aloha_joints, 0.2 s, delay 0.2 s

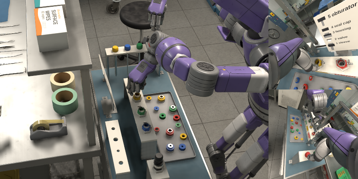R joints 132 87 -83 118 117 -79 -21, 374 -287 274, 0 0 -100, 56 83 0, 40, tips 15 19 125, 24 74 125, 6 74 125, -10 40 66. L joints 126 10 -101 95 69 -95 114, 523 -19 163, 0 0 -100, -86 -51 0, 24, tips 15 -20 125, 15 -74 125, 6 -43 74, -10 -40 66. Torso joints 463. Base. Camera 773 1155 1268, -15 -72 -68, -98 19 1
[2.199, 0.178, -1.769, 1.660, 1.204, -1.667, 1.996, 0.25, 0.015, -0.020, 0.125, 0.015, -0.074, 0.125, 0.006, -0.043, 0.074, -0.010, -0.040, 0.066, 2.305, 1.521, -1.445, 2.056, 2.051, -1.374, -0.361, 0.41, 0.015, 0.019, 0.125, 0.024, 0.074, 0.125, 0.006, 0.074, 0.125, -0.010, 0.040, 0.066, 0.463, 0.000, 0.000, 0.000]

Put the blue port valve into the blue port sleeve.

[2.201, 0.179, -1.767, 1.659, 1.206, -1.669, 1.994, 0.39, 0.015, -0.007, 0.126, 0.017, -0.088, 0.127, 0.005, -0.050, 0.096, -0.010, -0.040, 0.066, 2.304, 1.521, -1.445, 2.056, 2.050, -1.374, -0.360, 0.41, 0.015, 0.020, 0.125, 0.024, 0.074, 0.125, 0.006, 0.074, 0.125, -0.010, 0.040, 0.066, 0.463, 0.000, 0.000, 0.000]
